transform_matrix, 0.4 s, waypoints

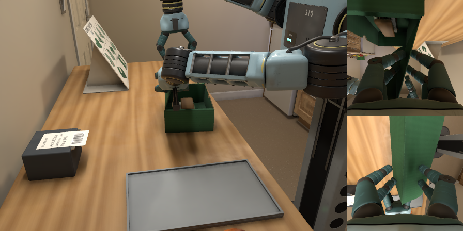R 502 -33 1093, -8 0 -100, -99 8 8, 52, tips 19 -33 131, 19 35 131, -19 37 131, -19 -33 131. L 531 21 1027, -6 -86 -50, 100 -7 0, 5, tips 18 16 131, 19 -6 126, -19 -18 132, -19 7 127. Base. Camera 649 832 1322, -13 -89 -44, -99 16 -2
right matrix: -0.081 -0.993 -0.081 0.502 -0.997 0.081 -0.003 -0.033 0.009 0.080 -0.997 1.093; gripper: 0.052; thumb: 0.019 -0.033 0.131; index: 0.019 0.035 0.131; middle: -0.019 0.037 0.131; ring: -0.019 -0.033 0.131
left matrix: 0.039 0.997 -0.059 0.531 0.499 -0.071 -0.863 0.021 -0.865 0.004 -0.501 1.027; gripper: 0.005; thumb: 0.018 0.016 0.131; index: 0.019 -0.006 0.126; middle: -0.019 -0.018 0.132; ring: -0.019 0.007 0.127
base: 0.000 0.000 0.000

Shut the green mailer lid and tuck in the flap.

right matrix: -0.082 -0.994 -0.070 0.503 -0.997 0.082 0.000 -0.034 0.006 0.070 -0.998 1.091; middle: -0.019 0.032 0.131
left matrix: 0.044 0.997 -0.068 0.524 0.499 -0.080 -0.863 0.026 -0.866 0.004 -0.501 1.026; gripper: 0.051; thumb: 0.018 0.034 0.131; index: 0.019 -0.033 0.131; middle: -0.019 -0.042 0.129; ring: -0.019 0.033 0.131
